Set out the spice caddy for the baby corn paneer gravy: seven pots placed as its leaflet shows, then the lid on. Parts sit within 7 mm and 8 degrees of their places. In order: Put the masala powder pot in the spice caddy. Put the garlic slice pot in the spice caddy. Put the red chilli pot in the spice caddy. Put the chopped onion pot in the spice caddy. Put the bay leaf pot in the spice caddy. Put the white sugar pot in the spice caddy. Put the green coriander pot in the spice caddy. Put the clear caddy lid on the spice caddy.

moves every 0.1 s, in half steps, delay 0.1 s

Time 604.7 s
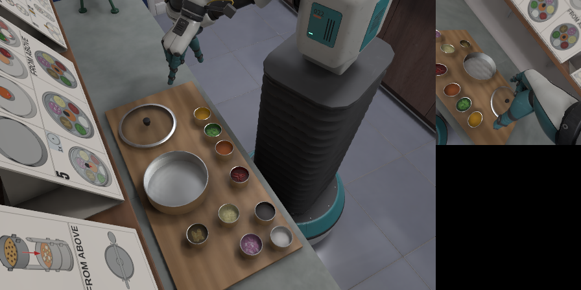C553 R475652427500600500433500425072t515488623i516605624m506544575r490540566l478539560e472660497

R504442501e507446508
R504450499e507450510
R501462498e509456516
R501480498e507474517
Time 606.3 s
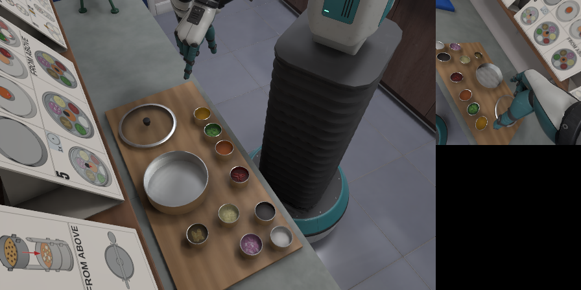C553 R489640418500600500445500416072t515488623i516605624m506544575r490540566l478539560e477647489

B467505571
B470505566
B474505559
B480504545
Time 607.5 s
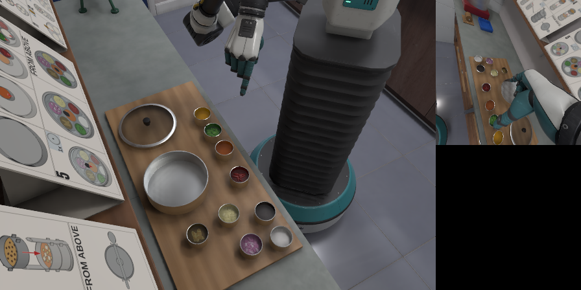C553 R517640406500600500470500405072t515488623i516605624m506544575r490540566l478539560e487647471

hold
hold
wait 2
R508498498499500498500
R511498497496500495500
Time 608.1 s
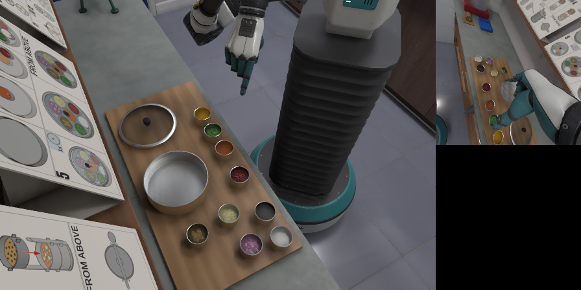C553 R517640406500600500470500405072t515488623i516605624m506544575r490540566l478539560e487647471

R517500493496500493500
R521502492495500491500
R526504488494498487500
R530504487491498484500
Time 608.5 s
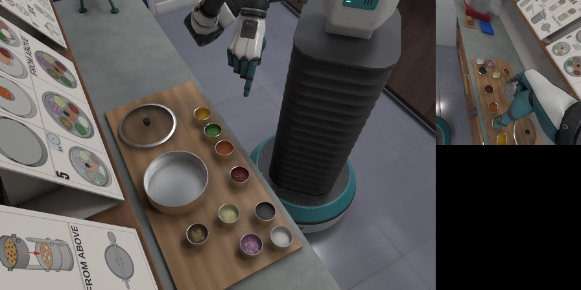C553 R519641405505600498470499405072t515488623i516605624m506544575r490540566l478539560e488649471

R533504486490500480500
R540504486489500476500
R545502484489500472500
R550502485488500468500
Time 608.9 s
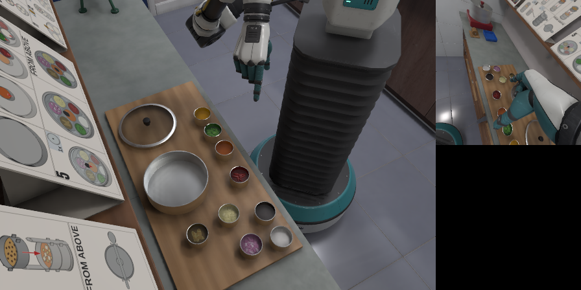C553 R525642402517598492470497405072t515488623i516605624m506544575r490540566l478539560e489651473

R554498484487500464500
R556496485488502460500
R559492487489502455500
R559490489490502451500
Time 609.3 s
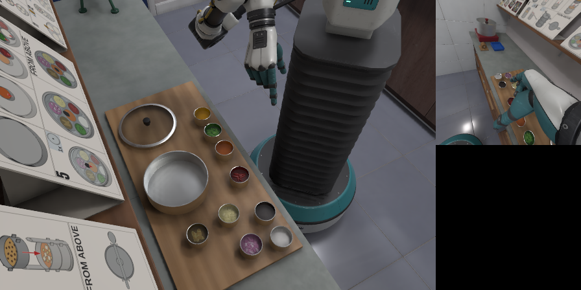C553 R536642399539591484469497405072t515488623i516605624m506544575r490540566l478539560e491655476

R562484490490504447500
R560478492493506442500
R559472495494506437500
R553468497495506433500
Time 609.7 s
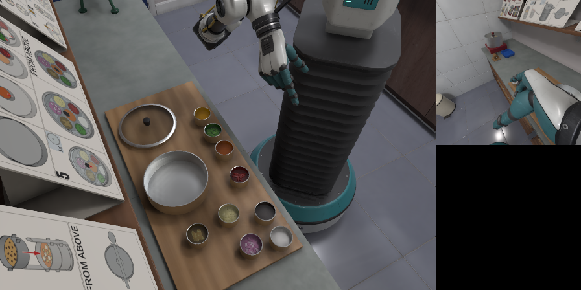C553 R548639397567571478466502406072t515488623i516605624m506544575r490540566l478539560e493659480

R547462496495508428500
R539454499500510423500
R529450500503510418500
R515446502506512415500
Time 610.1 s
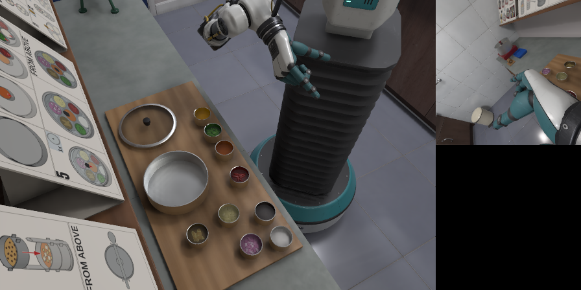C553 R557631396590533472465516408072t515488623i516605624m506544575r490540566l478539560e497664486

R500442500508512408500
R485440500511512403500
R466440498516512393500
R449446498521512387500
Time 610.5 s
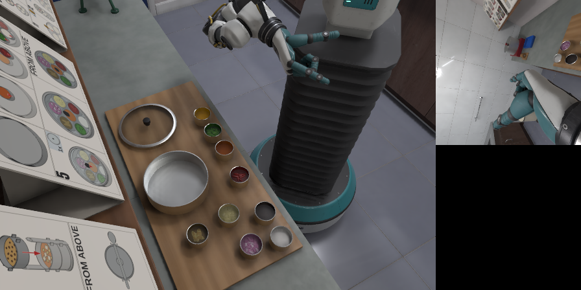C553 R558618396591478465475539411072t515488623i516605624m506544575r490540566l478539560e500668494

R434454497523508382500
R424464496523506382500
R417476494524502384500
R414488492524498386500
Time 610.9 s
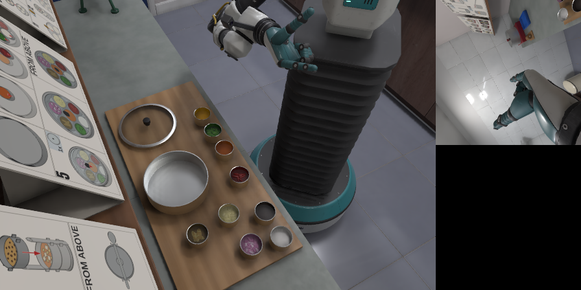C553 R544607395550427453510559420072t515488623i516605624m506544575r490540566l478539560e504670502

R414498492523494387500
R418508491521492387500
R421518492519490388500
R426526491515490391500
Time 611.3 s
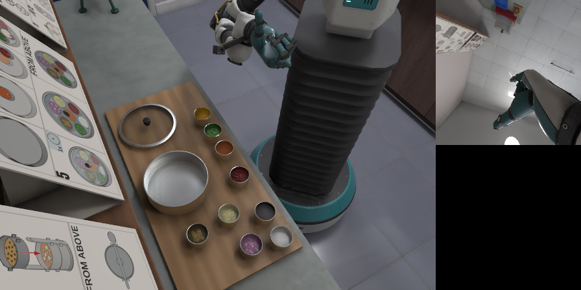C553 R524606394491420441554546430072t515488623i516605624m506544575r490540566l478539560e506670507

R431532491514490392500
R435538492512490392500
R441544492510490393500
R446550493506492396500
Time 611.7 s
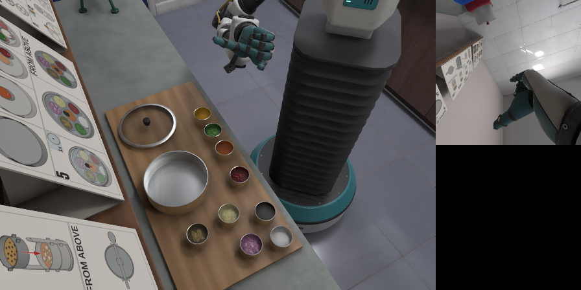C553 R507614392446451431578502437072t515488623i516605624m506544575r490540566l478539560e507670510

R453554495505494396500e511506509
R457558496503496397500e509504510
R464558498501498399500e505500511
R466558500500500402500e509502510
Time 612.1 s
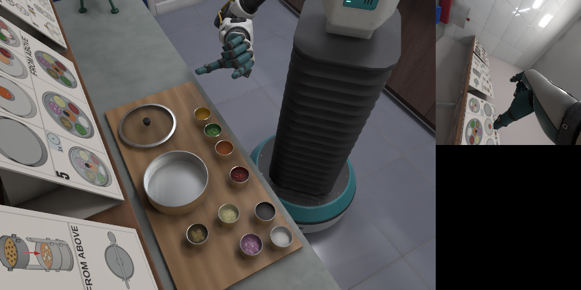C553 R496627392431498427565452441072t515488623i516605624m506544575r490540566l478539560e509671512

R473558500499502404500
R475560501497506407500
R480560504496508411500
R483558505497510413500
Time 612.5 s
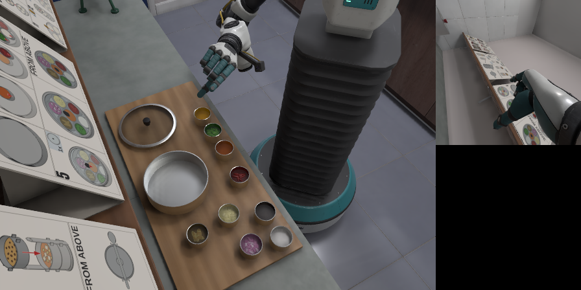C553 R490641392443539427522422441072t515488623i516605624m506544575r490540566l478539560e511672513

R485556506496510418500
R487556506495512420500
R490554507496516424500
R494552508497518428500
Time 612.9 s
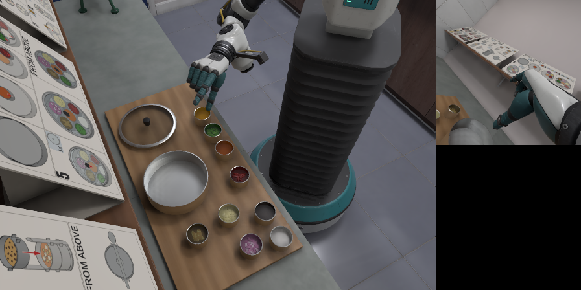C553 R488653394468562429474422444072t515488623i516605624m506544575r490540566l478539560e511671516

R496548507497518434500
R497546509496518439500
R497544509497518442500
R497542511499518446500
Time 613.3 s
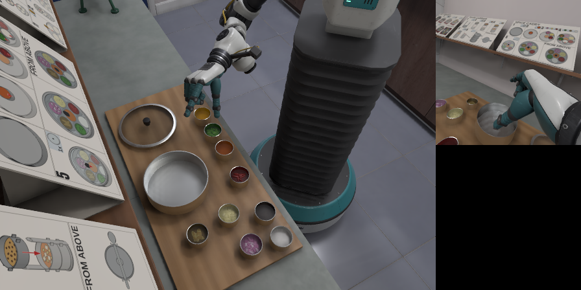C553 R487664396491570429435442451072t515488623i516605624m506544575r490540566l478539560e514672517

R499538511498518451500
R499536511499518454500
R500532508501518460500
R500528508500516465500
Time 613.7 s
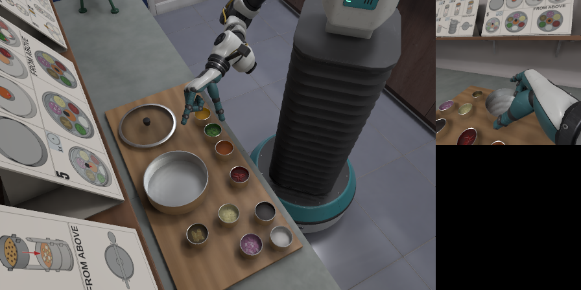C553 R487672398507569428414468462072t515488623i516605624m506544575r490540566l478539560e514672518

R502524508499514469500
R502524508500514473500
R502520506501512477500
R501516504501510481500
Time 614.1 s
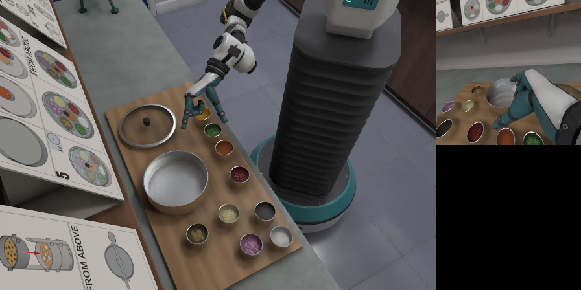C553 R487677400514566426405487471072t515488623i516605624m506544575r490540566l478539560e515672519

R503512503502508485500
R503508503501506489500
R502504501500504492500
hold
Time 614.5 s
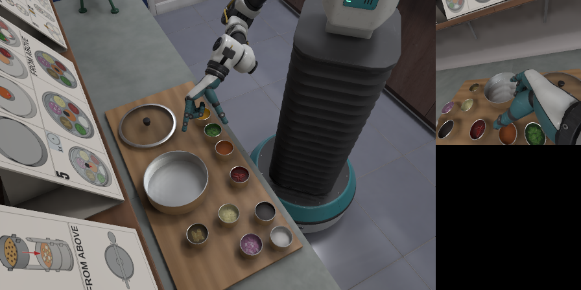C553 R487680401517565426403498477072t515488623i516605624m506544575r490540566l478539560e515672519

hold
hold
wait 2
R505496496
hold
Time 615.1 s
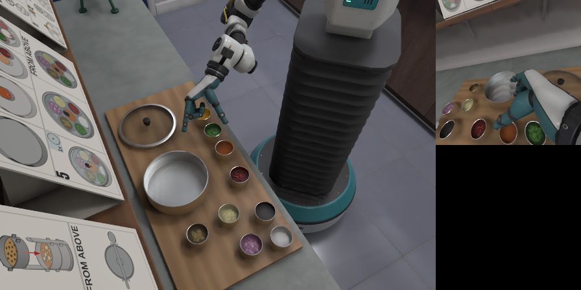C553 R487681401518564425403500477072t515488623i516605624m506544575r490540566l478539560e515672520

R505496496
hold
hold
R504500499502498501500t500501500i500499500
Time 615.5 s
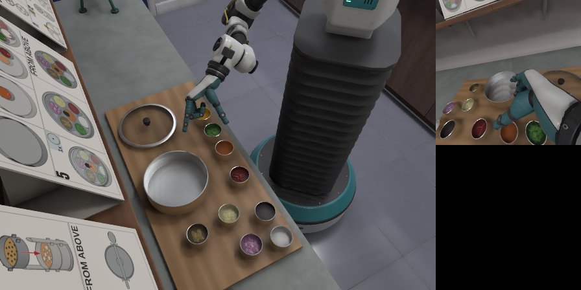C553 R487680401518564425403500477072t515488623i516605624m506544575r490540566l478539560e515673519

R515514500511490503500t500512501i499489501
R527532498521480506500
R535542498528474508500t500515501i500485501
R537544497531472512500t500506501i500493501m500500499r500501499
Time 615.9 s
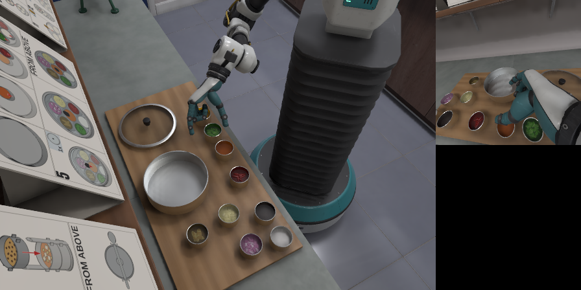C553 R491685401522571433405500469056t515498624i515595625m506544575r490540566l478539560e517674518

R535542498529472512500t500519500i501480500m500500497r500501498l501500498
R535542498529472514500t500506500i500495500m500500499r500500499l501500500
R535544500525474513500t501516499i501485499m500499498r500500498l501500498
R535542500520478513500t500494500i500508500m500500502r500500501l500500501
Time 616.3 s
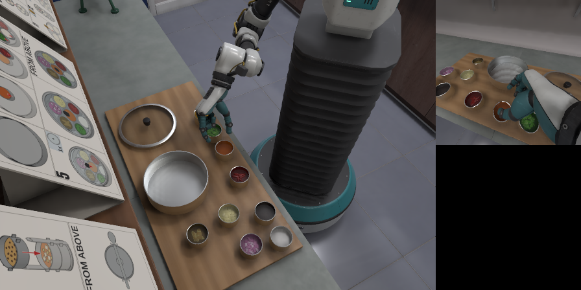C553 R497694402526584452412500452035t515512625i515580626m506544573r490540565l479539559e525680512

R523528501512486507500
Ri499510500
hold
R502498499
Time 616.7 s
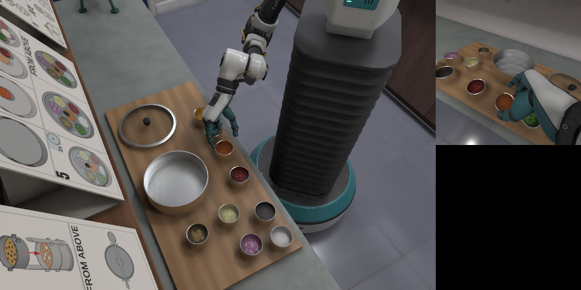C553 R501699402526588461416500445043t515507625i515587626m506544575r490540566l479539560e532684508

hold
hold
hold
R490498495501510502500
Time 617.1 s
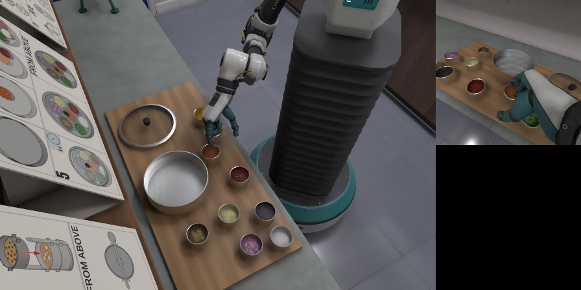C553 R501699402526588461416500445045t515506625i515587625m506544575r490540566l479539560e532684508

R477498492501522502500
R472498490500528500500
R472496490500530500500
R472498490500526500500
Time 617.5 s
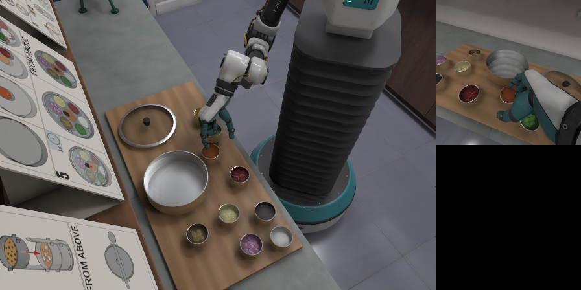C553 R496699401520588458410500457045t515506625i515587625m506544575r490540566l479539560e535685504

R472498490501522502500
R481498493501514502500
hold
hold
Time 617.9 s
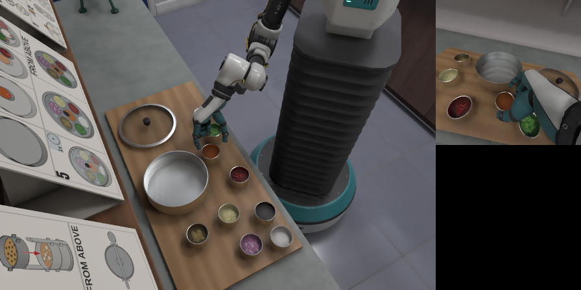C553 R491699399514588456405500469045t515506625i515587625m506544575r490540566l479539560e536686499

hold
hold
R499512498
R497526497499500498500
R496540499
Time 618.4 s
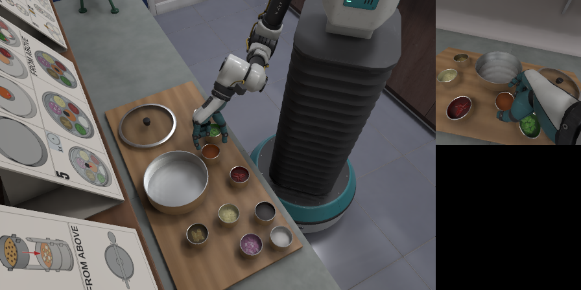C553 R491701399514588456405499469045t515506625i515587625m506544575r490540566l479539560e536686499

R498542499
R500536500
R502526499
R502514499
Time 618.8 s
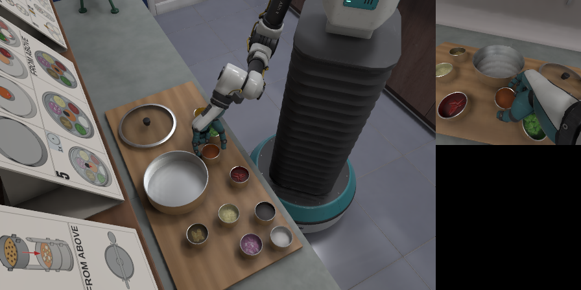C553 R490708399515588455405500469045t515506625i515587625m506544575r490540566l479539560e538687500

hold
hold
hold
Rt500504500i500495500
Rt500510500i500489500
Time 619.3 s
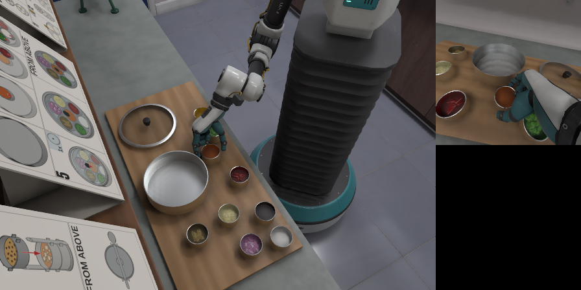C553 R490710399515588455405500469044t515506625i515587625m506544575r490540566l479539560e538687501

hold
Rt500508500i500495500
Rt500500499m500500499
Rt500506499i501491499m500499497r500500498l500500498
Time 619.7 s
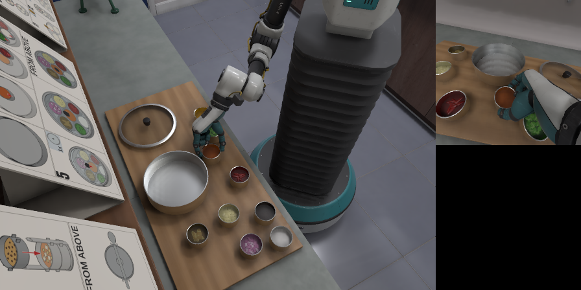C553 R490710399515588455405500469036t515512625i515581626m506544575r490540566l479539560e538687501

Rt501511499i502485498m500500497r500500497l501500497
Rt501513499m500500497
R502494499t501516498i501485498m500500497r500500497l501501497
R502476499t501517498i501485498m500500497r500500497
